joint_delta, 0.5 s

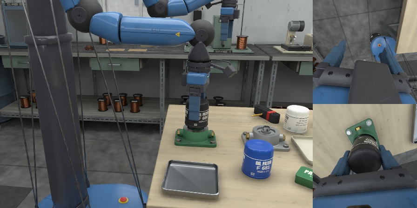R joints -18 15 73 0 -88 -168, 500 -76 94, 0 0 -100, 10 -99 0, 69. L joints 32 18 97 0 -115 -32, 464 457 254, 0 0 -100, 0 -100 0, 94. Torso joints 845. Base. Camera 717 -828 398, -40 85 -34, 91 42 0

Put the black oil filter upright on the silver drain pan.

R500493563500444564480 L500500500500500500500 B500500500
